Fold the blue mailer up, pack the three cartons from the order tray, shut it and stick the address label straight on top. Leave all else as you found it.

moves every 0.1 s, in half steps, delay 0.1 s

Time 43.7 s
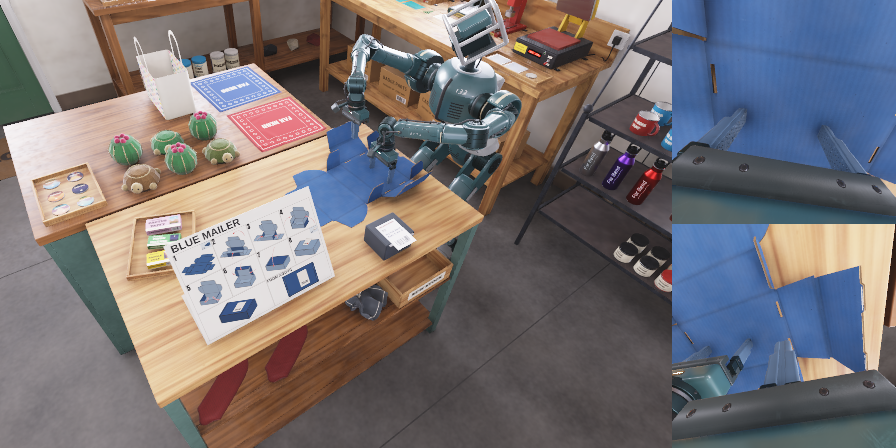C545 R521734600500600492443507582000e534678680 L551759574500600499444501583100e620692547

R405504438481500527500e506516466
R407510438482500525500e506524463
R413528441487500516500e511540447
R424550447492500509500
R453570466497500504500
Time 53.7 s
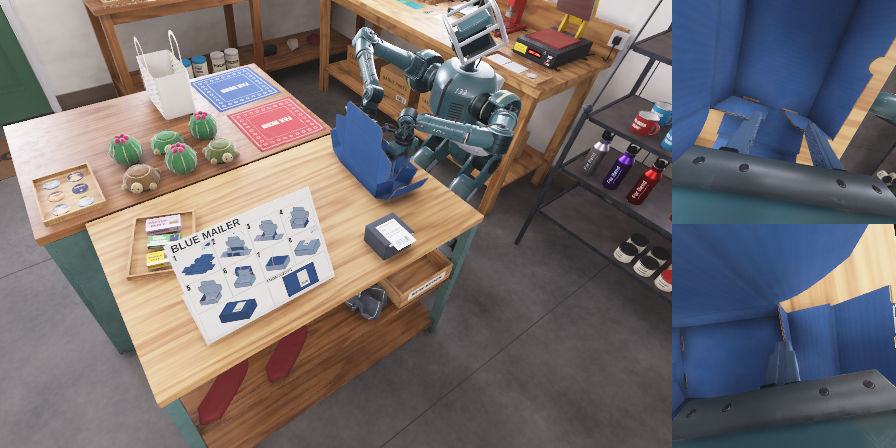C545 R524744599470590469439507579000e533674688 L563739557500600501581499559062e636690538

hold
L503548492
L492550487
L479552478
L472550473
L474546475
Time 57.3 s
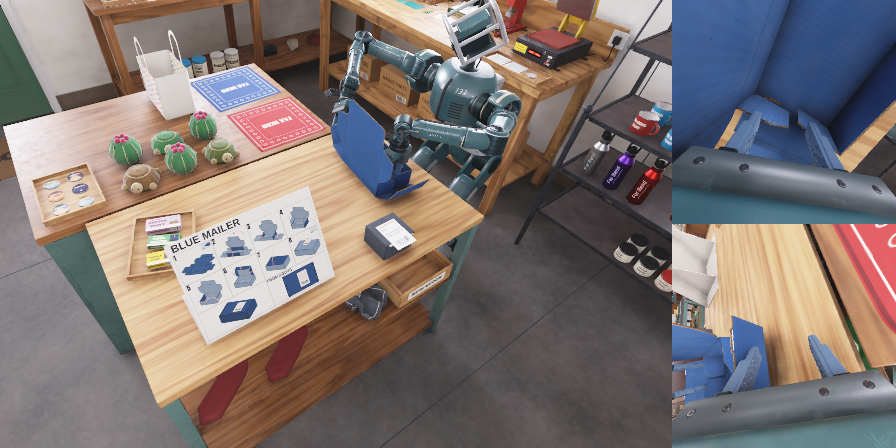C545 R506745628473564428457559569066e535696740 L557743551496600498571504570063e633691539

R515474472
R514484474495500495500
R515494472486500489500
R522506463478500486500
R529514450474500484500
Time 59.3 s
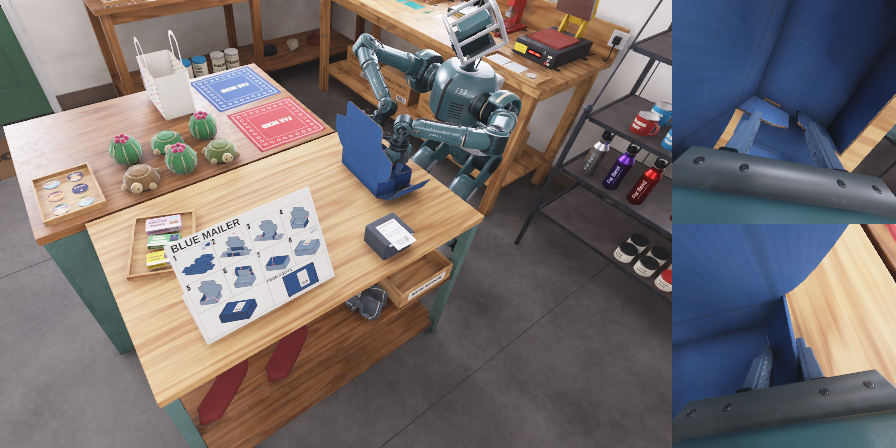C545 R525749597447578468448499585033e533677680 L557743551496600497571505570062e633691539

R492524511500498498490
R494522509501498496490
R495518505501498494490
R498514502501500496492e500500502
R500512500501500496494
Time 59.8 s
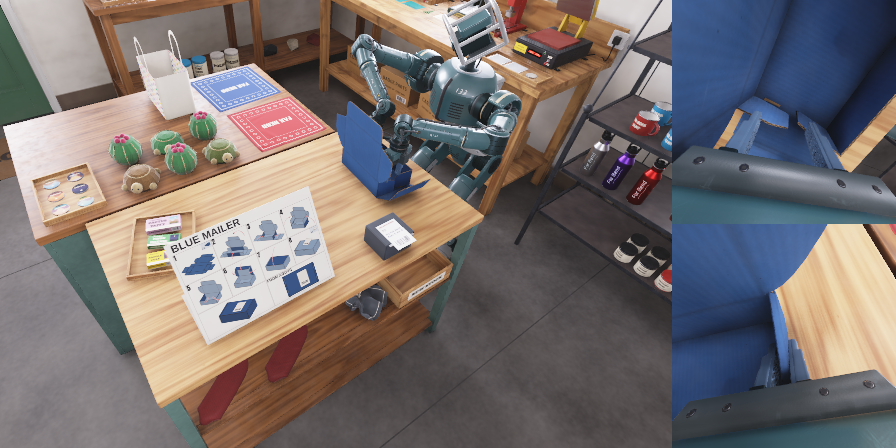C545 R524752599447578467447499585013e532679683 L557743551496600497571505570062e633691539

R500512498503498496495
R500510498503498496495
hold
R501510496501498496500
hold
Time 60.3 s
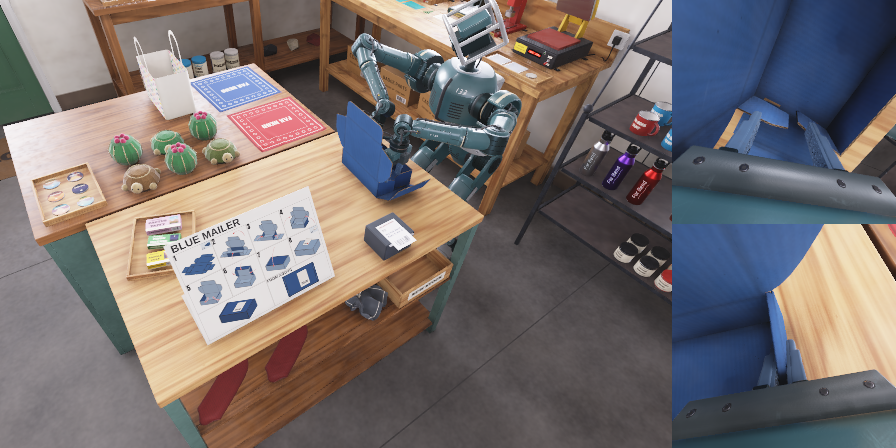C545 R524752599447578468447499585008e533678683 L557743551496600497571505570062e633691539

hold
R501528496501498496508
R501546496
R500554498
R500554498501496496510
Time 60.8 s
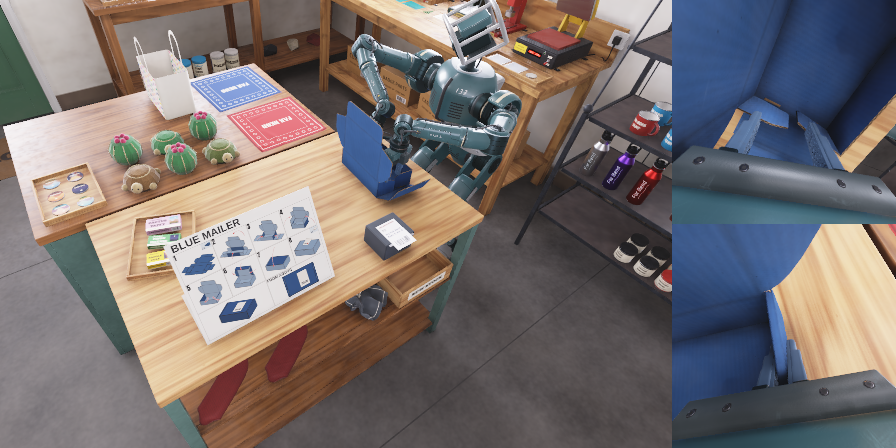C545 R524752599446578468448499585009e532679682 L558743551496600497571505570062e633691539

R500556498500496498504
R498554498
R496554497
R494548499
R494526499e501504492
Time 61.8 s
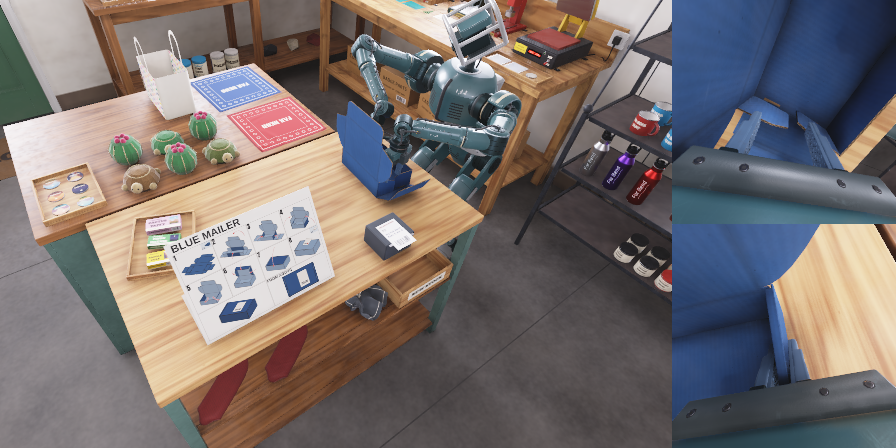C545 R524754599449580469447499585013e532679683 L558743551496600497571505570062e633691539

R500510498498502502487 L506484499505474507504
R502516502 L508444499509448520500
L515420492511440530500
L528430480511440530500e576480480
L543452459509440530500e595492477
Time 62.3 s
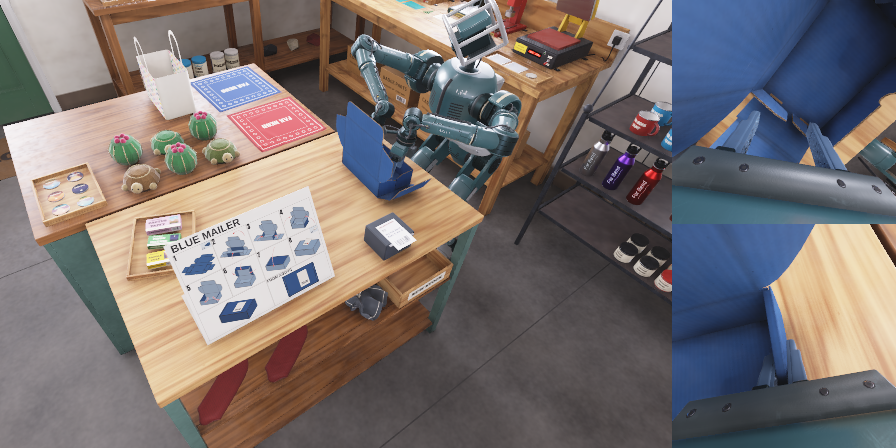C545 R524753599448579468447500585009e532679683 L560733550484599499547509588066e641689536

L554472446512440528500e603508479
L551486439517444529500e602524483
L541496438524448528500e593532489
L528506440532454530500e584540494
L520512442539458531500e575542498
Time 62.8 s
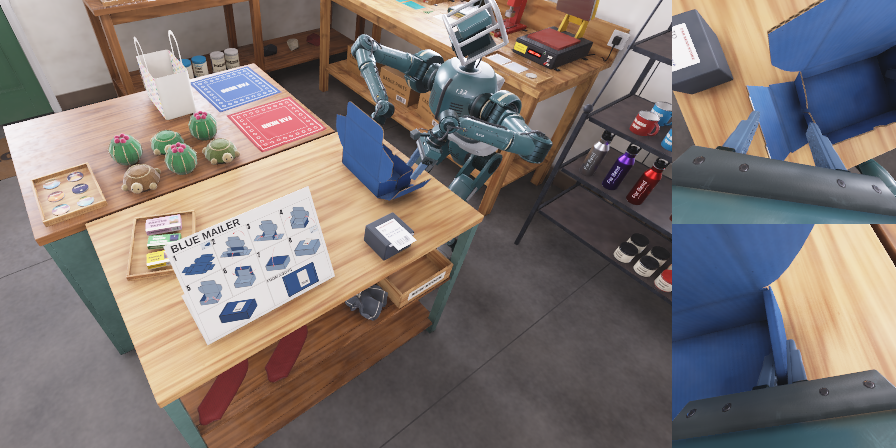C545 R524753599448579468447500585009e532679683 L572725536458591497492500600066e667692531

L516518442543460532500e570538504
L516520440541460533500e564540507
L516522440541460533500e563538510
L515528446539462531500
L508558465529474523500
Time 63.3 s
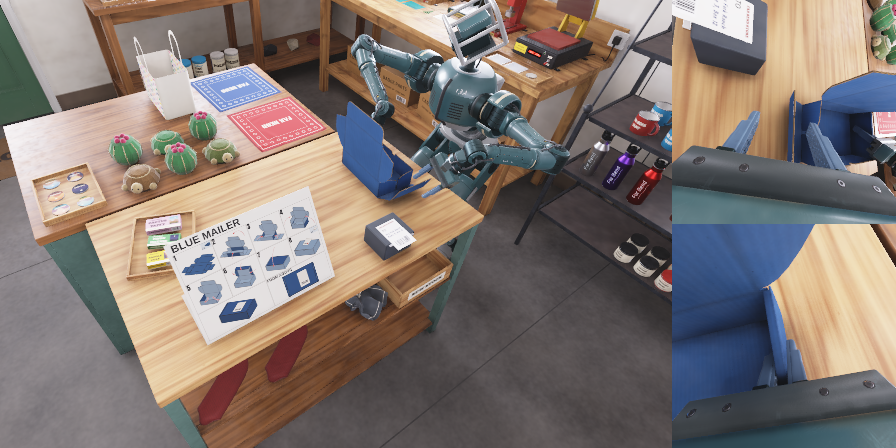C545 R524753599448579468447499585009e532679683 L577730521432573507462457582066e686702532

L500582488516486513500
R502518502 L482556521
L470512546
L478496537
L489498514500500500500
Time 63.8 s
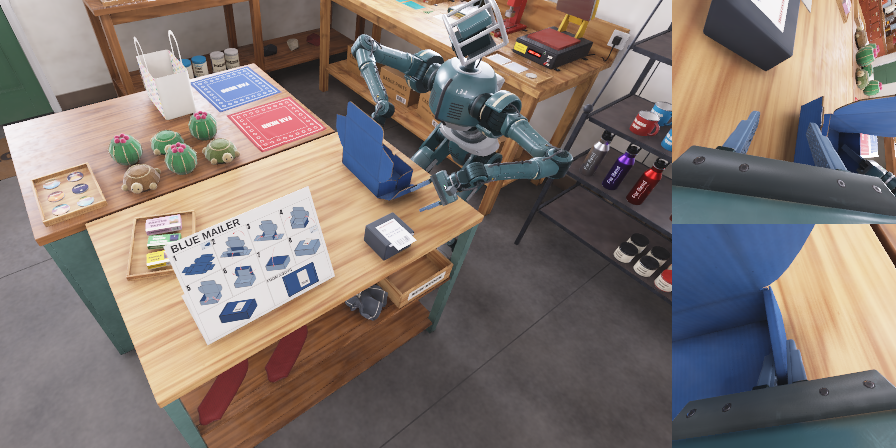C545 R524753599448579468447499585009e532679683 L575742521423564507458441569066e690707533

L487496518508500503500
L478494535515500509500
L470502546522500514500
L467512551528500517500
L465514555524502514500e483508493
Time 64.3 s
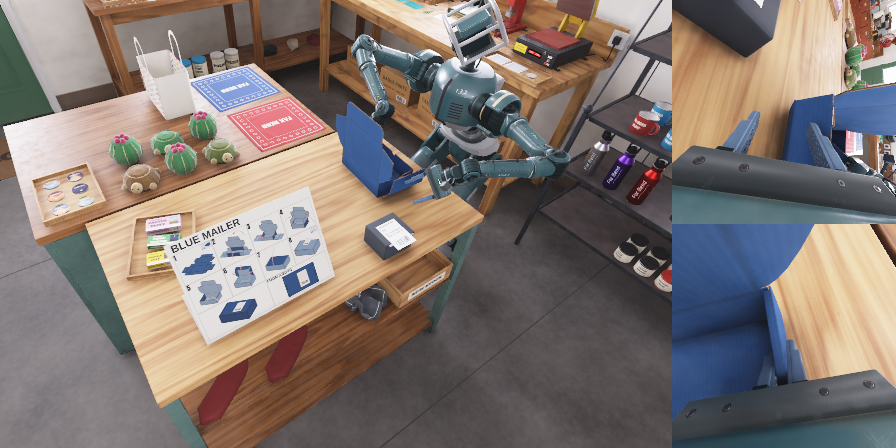C545 R524753599448579468447499585009e532679682 L570741529420558513461432563066e688707532

Re498506498 L464512557515502509500e475496494
L463502563493502495500e461472491
L463492563471502481500
L469492554454502470500
L475500538445500465500
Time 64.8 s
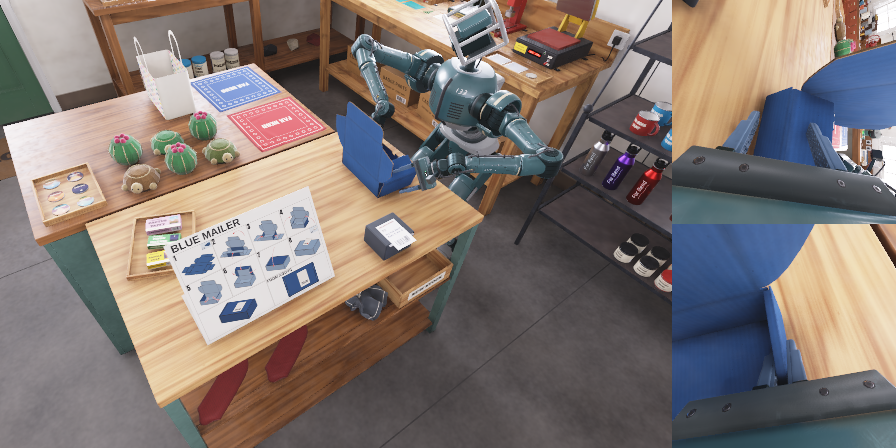C545 R524753599448579468447499585009e532679682 L560741545419557515463431562066e679703530

L479508529441498464500e406442505
L482518523443498466494e403444512
L489532514445500466500e404456518
L495542505451500467481e411470522
L498542500469500481500e443490515
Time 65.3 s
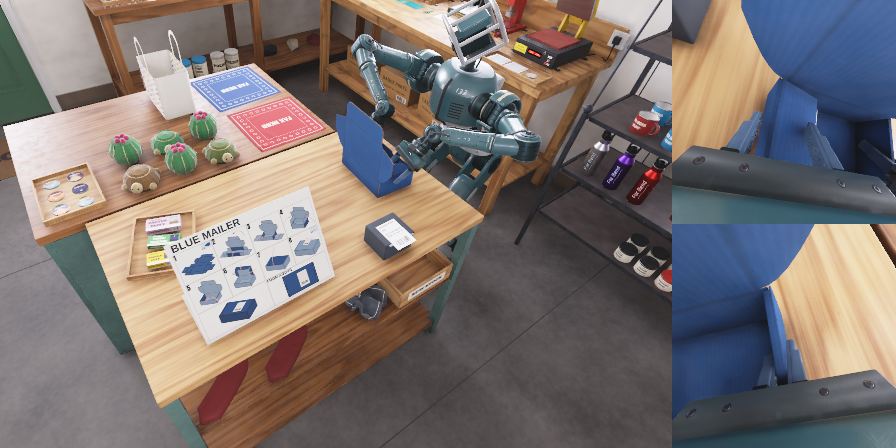C545 R524753599448579468447499585009e532679682 L556744553441578479449484584060e655690532

L498534500489500492481
L503526494
L505522495502502498478
L508522491
L506522491504502499490
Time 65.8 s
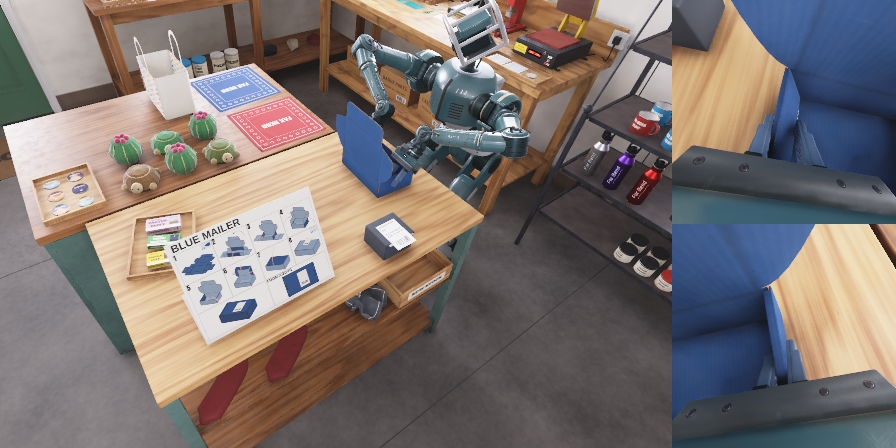C545 R524753599448579469448499585009e532679682 L557750551448578466447501585025e649689534

L505522493504502499490
L503520496502502498492
L500516500503502496494
L500516500503500496495
L500516502503500496495
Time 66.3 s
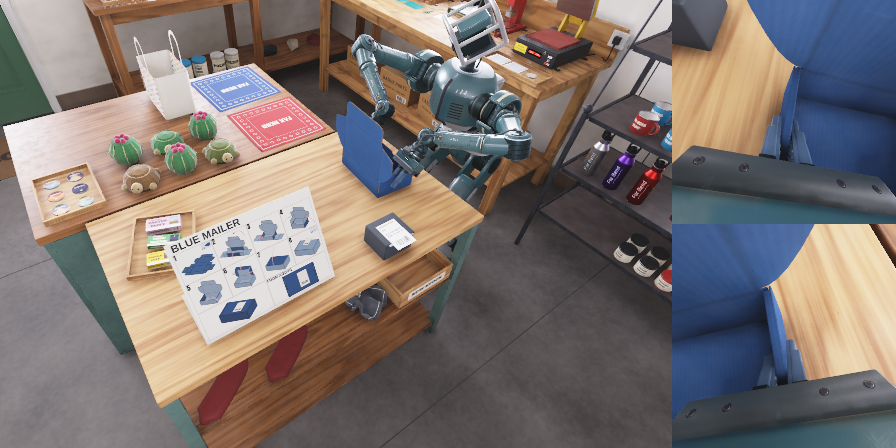C545 R524753599448579469448499585009e532679682 L558751549447578467448501585010e651690533

hold
hold
L498532502505502497508
L498550502
L500554502
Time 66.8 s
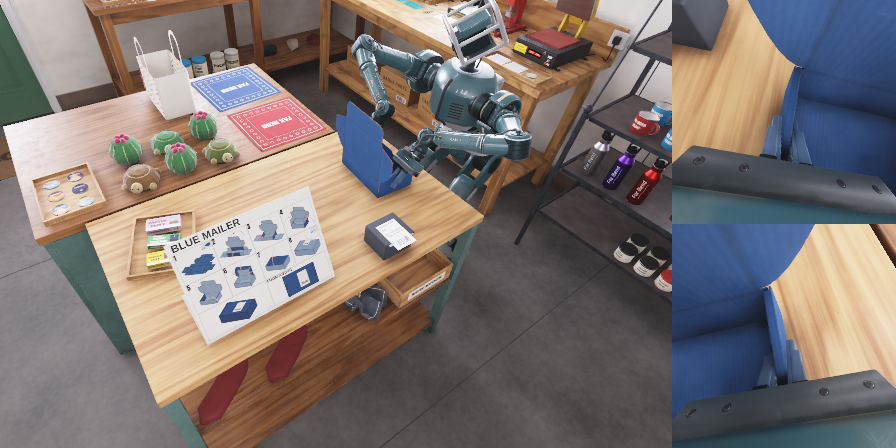C545 R524753599448579469448499585009e532679682 L558752549447578466447501585010e650691533

L500552502505502497510
L500552502504502499503
L498550500
L498552498
L498546498
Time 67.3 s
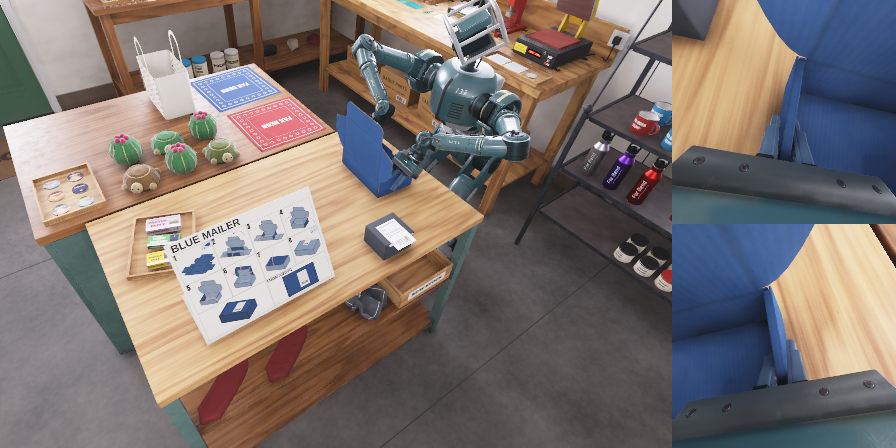C545 R524753599448579469448499585009e532679682 L558755550449580469448500585013e650692533

L496524497e500504498
L496500497
L496494497
L494496497494500509487
hold
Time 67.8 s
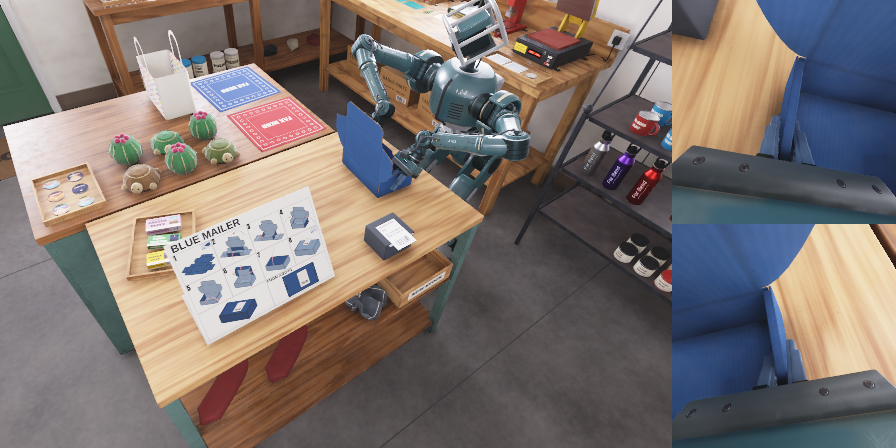C545 R524753599448579469448499585009e532679682 L558754550450581469448500585013e650691533

hold
hold
hold
hold
R500490500500500500500 L500480502500500502500
R500462502500498500500 L505456505500500500500
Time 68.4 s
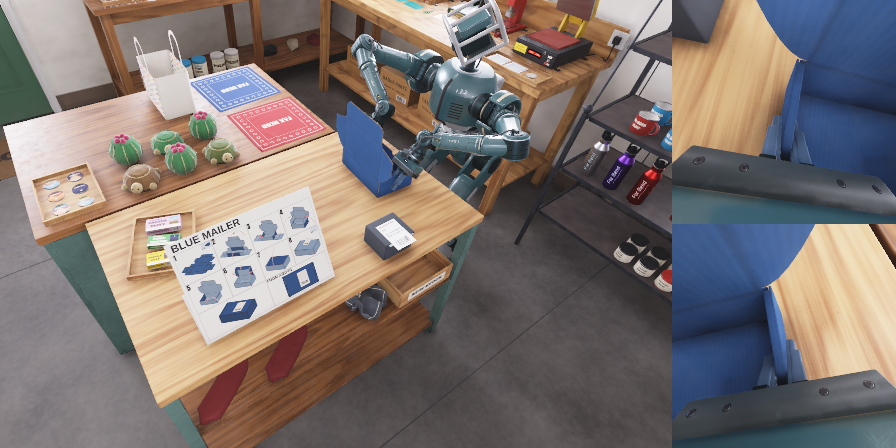C545 R524753599448579469448499585009e532679682 L558754549449580467447501585009e650691533

R503434507 L512432510500498500500
R512424514502498500500e513460529 L519424517500498500500e519462507
R519434532e514460539 L527434533e517462509
R527446547502498500500e510466548 L534446550500498500500
R531456558e507472556 L538456561
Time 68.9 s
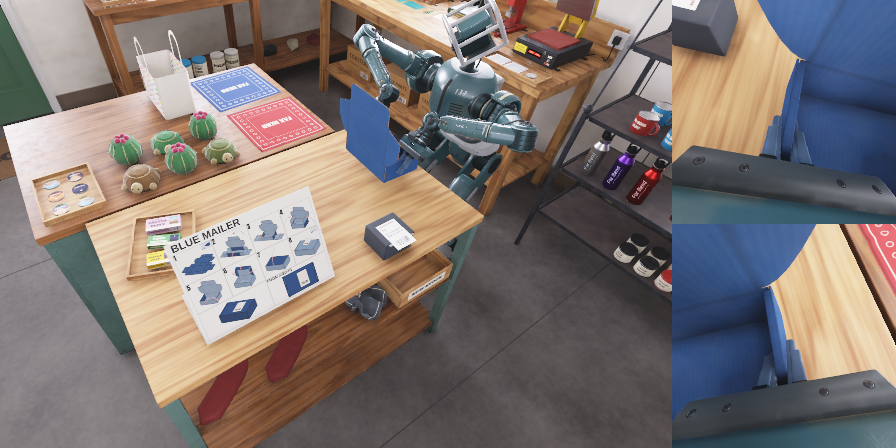C545 R528737604449580468446499584009e535671690 L563737555450580466445501584009e653683535

R532462562500500500500e509476558 L538462563500500500500
R534464562500500500500 L540464565500500500500
R532464562 L540464565500500500500
R532462562502500500500 L540464565500500500500
R531466560502500500500 L537466561500500498500
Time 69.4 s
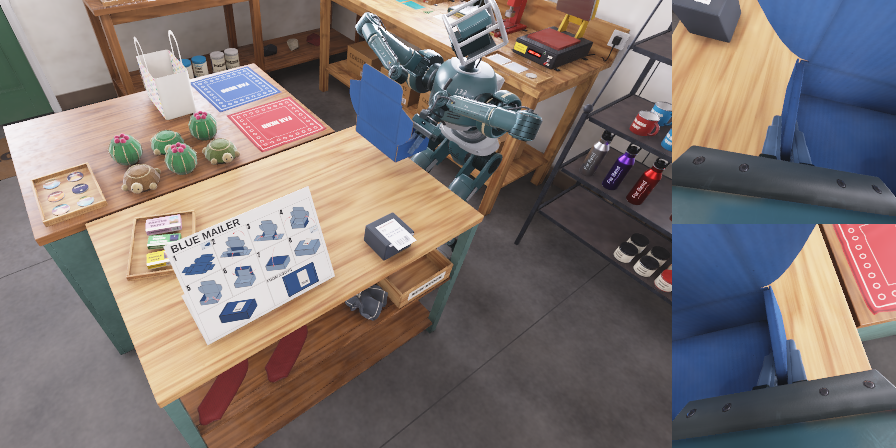C545 R537726620449579466443499582009e537665706 L574727572451580465443501582009e653675538

R518480537 L524480538
R504494513
L500502498500502500500
R498500500500502500500
R498500502 L500500500
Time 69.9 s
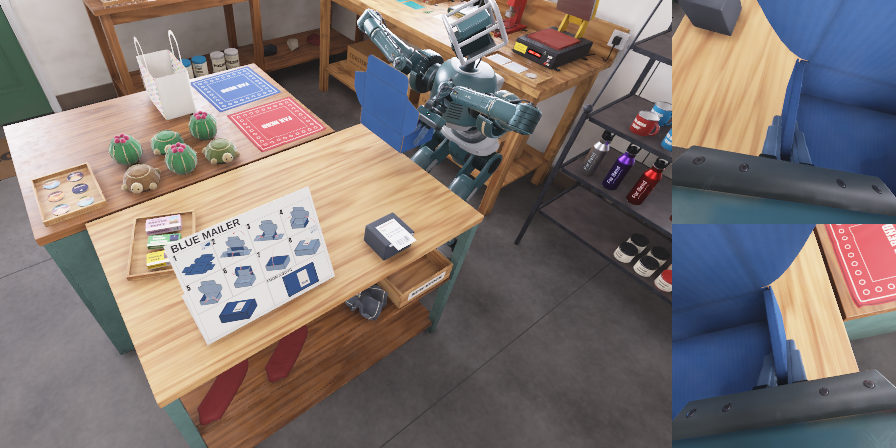C545 R541722627450580466443499582009e539664714 L578723578451580464442501582009e652670541

hold
hold
B500501499
B499502498
B498504496
B497505495
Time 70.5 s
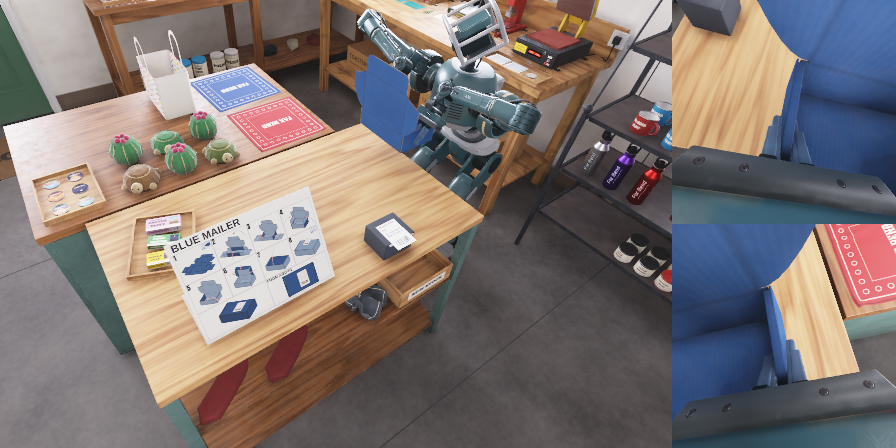C545 R541722627450580466443499582009e539664714 L578723578451580465443501582009e652670541

B497507494
B496509492
B496510490
B495511489
B494513488
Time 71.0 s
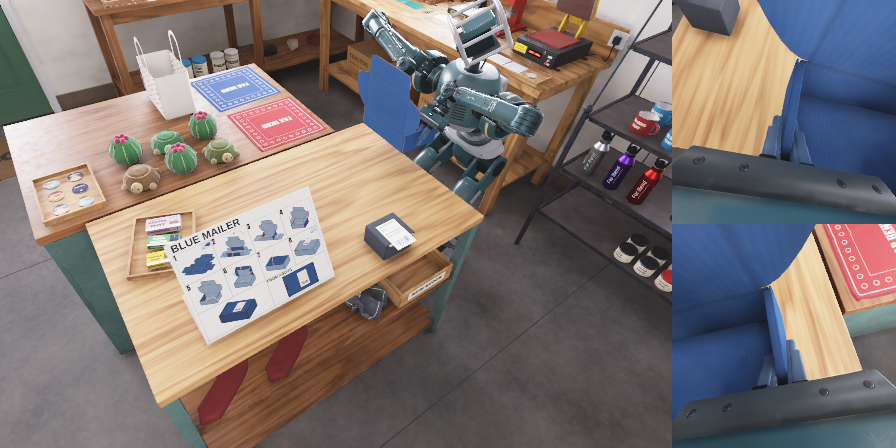C545 R545722627449580468446499584009e545664714 L579723578450580466445501584009e653670538

B494515486
B493516485
B492517484
B492519482
B492521481
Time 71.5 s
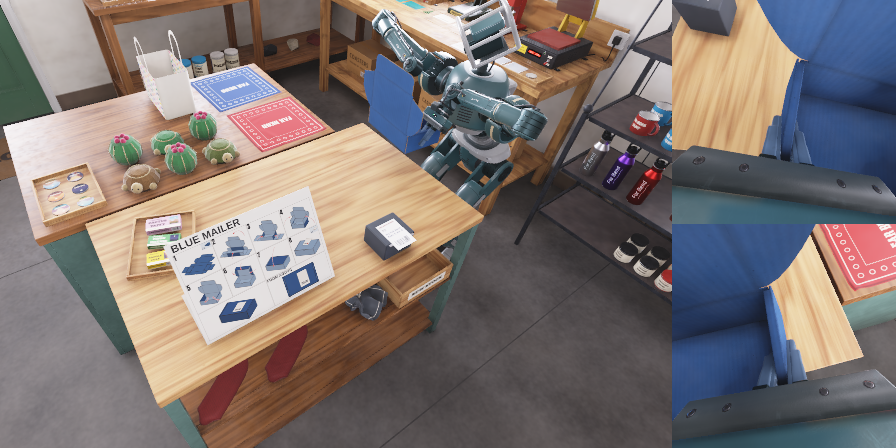C545 R551722628447580470450499587009e555664715 L583723577448580469450501586009e654670533

B491522480
B490523479
B489524477
B489526476
B489527475
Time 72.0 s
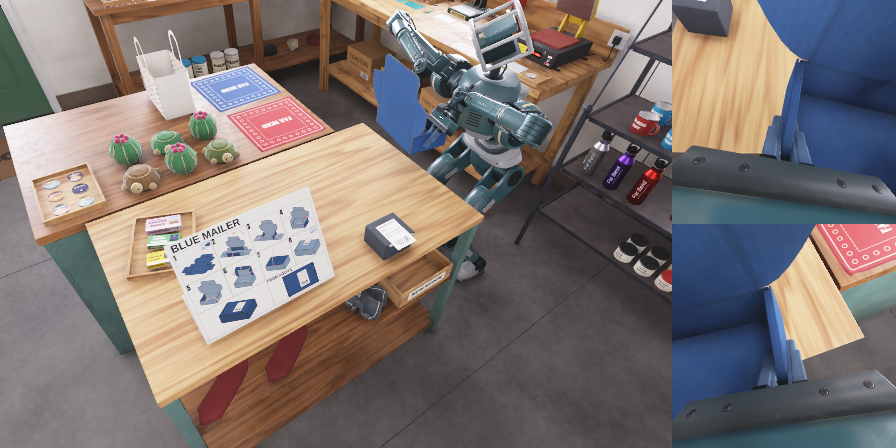C545 R560722628445580475458499591009e571664714 L587723574446580473457501590009e654670525

B488528474
B488529472
B487531471
B487532471
B486533470
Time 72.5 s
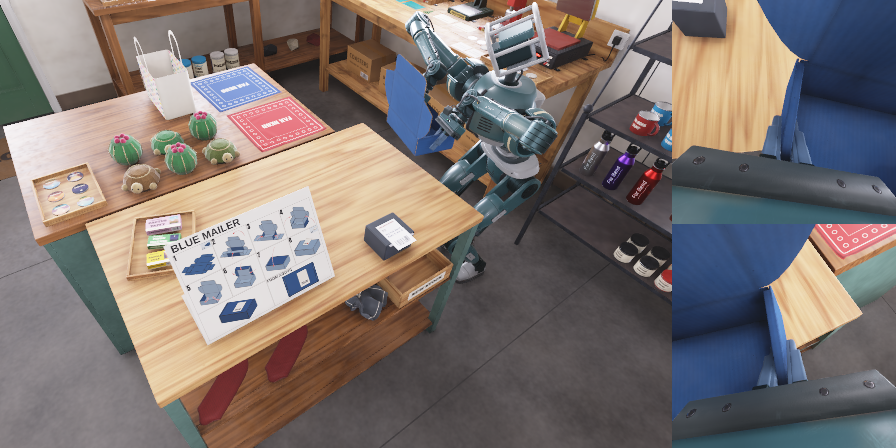C545 R571722627443580481467499594009e590664712 L593723571443580479467501594009e655670516

B486533469
B486534468
B486535467
B485536466
B485537465
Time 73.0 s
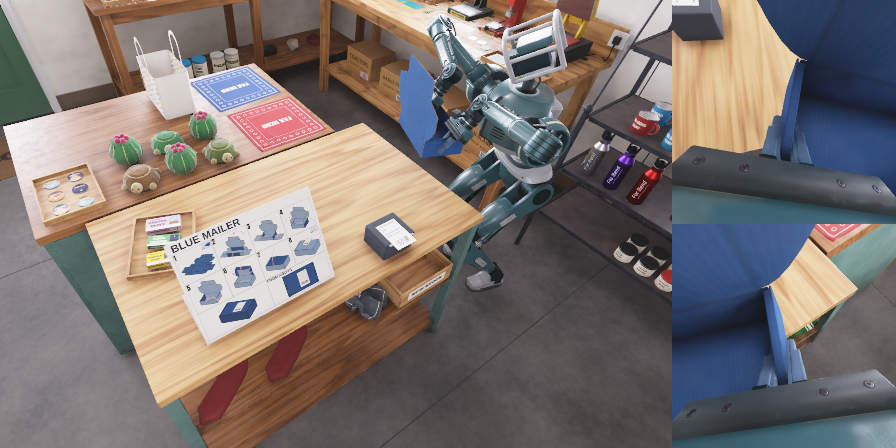C545 R584722625441580488479499598009e613664707 L599723566441580486478501598009e654670504

B484538465
B484539465
B484539464
B484540463
B484540463
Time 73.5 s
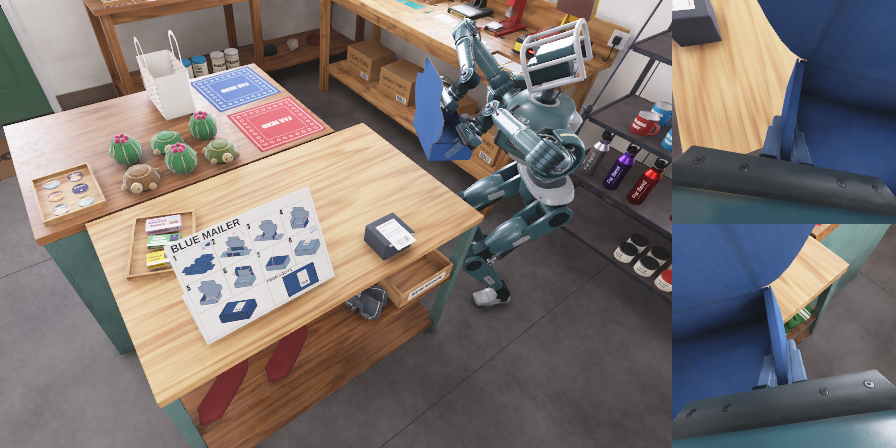C545 R598722620440580496492499600009e638664698 L605723560440580494492501600009e651670491

B484540463
B483541462
B483541461
B483542461
B483542462
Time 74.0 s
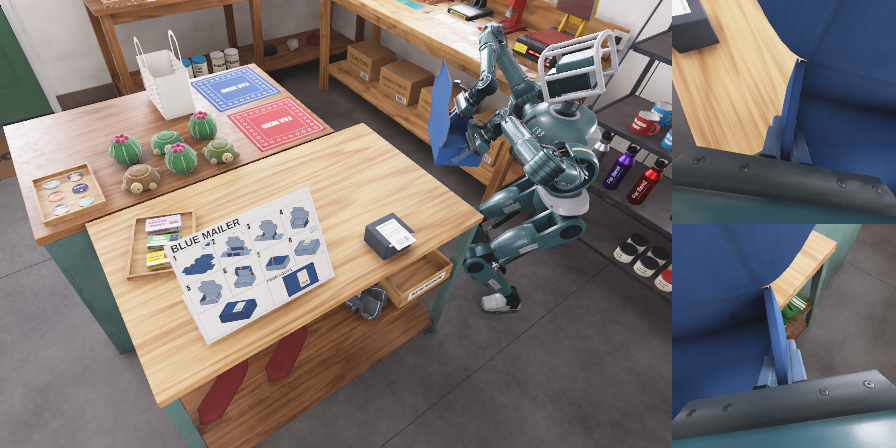C545 R613722614440580505507499600009e663664684 L611723553440580503506501600009e646670478

B483542461
B483541461
B483542461
B483542462
B483542462
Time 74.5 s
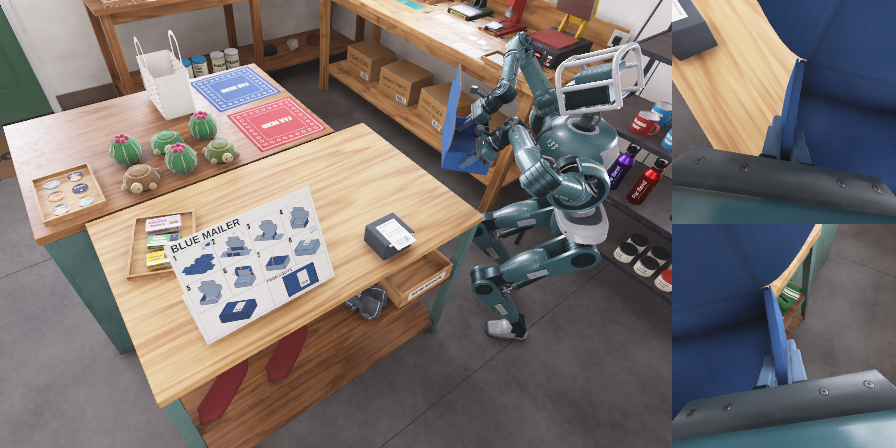C545 R626722605441580513521499598009e686664667 L615723545441580512521501598009e639670466

B483541462
B483541461
B484541462
B484541463
B484540463
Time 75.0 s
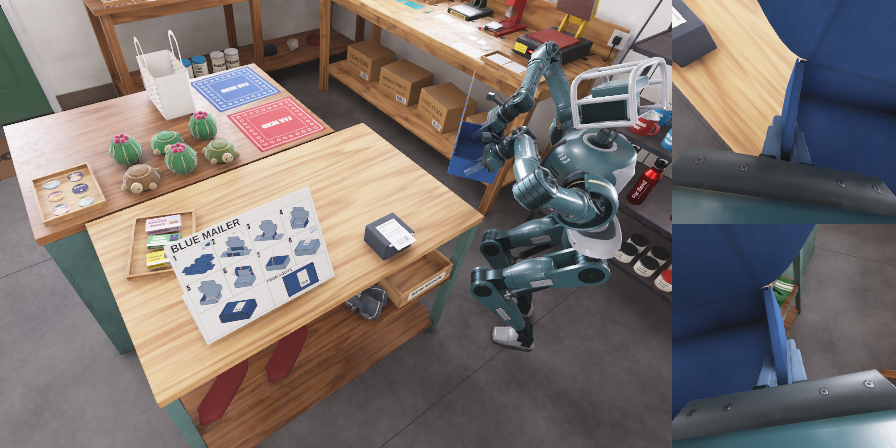C545 R638722594443580522535499594009e706664647 L618723536443580520535501594009e631670455

B484539463
B484539463
B484539464
B484538465
B484537465
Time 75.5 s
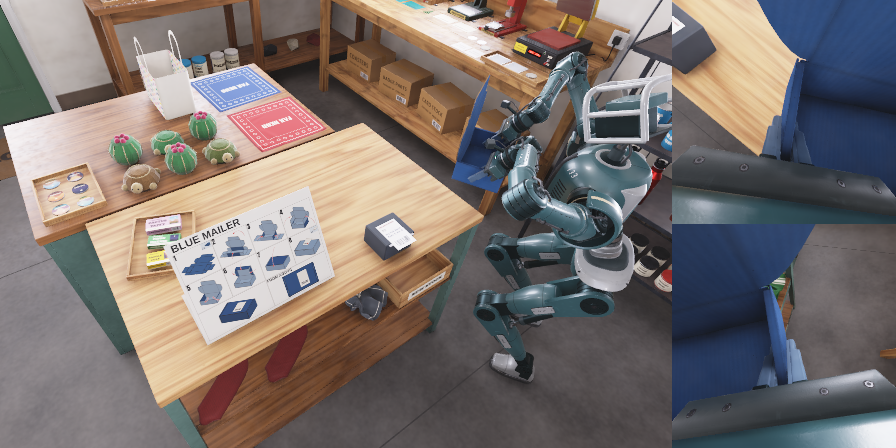C545 R647722582447580529548499588009e722664625 L620723528446580528547501588009e621670445

B485537466
B486536467
B486535468
B486534468
B486533469
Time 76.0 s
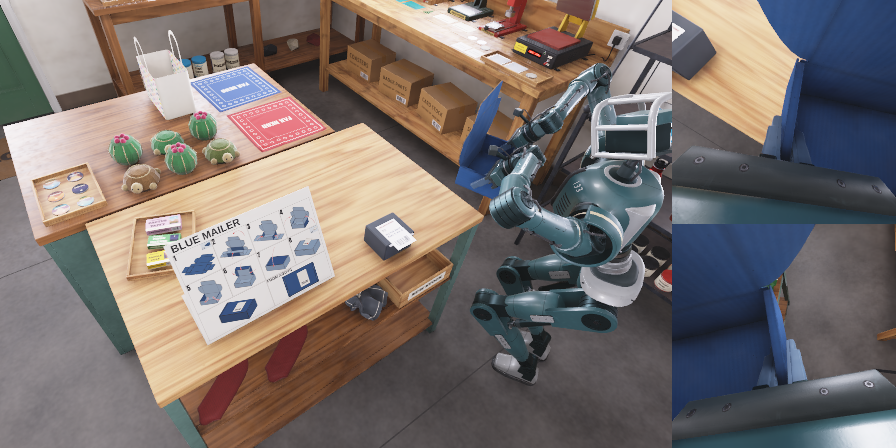C545 R654722570451580536558499581009e735664603 L621723520450580534558501581009e611670437

B487531471
B487530472
B487530472
B488529473
B489527475
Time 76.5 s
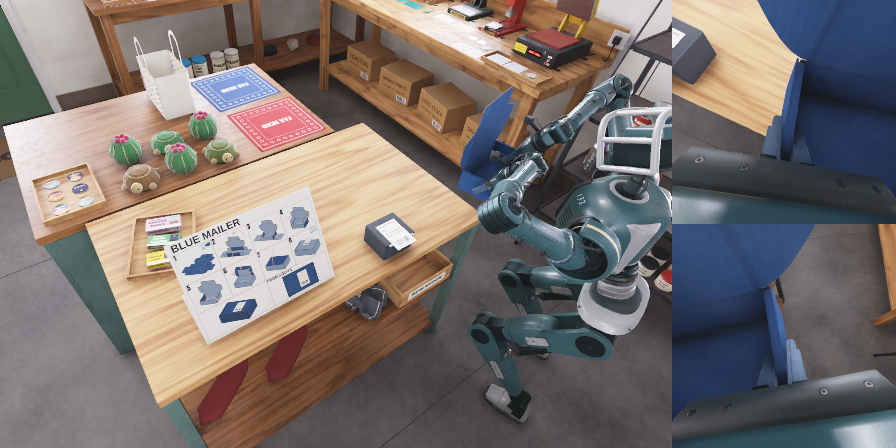C545 R660722559455580541567499574009e743664583 L621723513454580540567501575009e602670432

B489526476
B489525476
B490524478
B491522479
B491521481
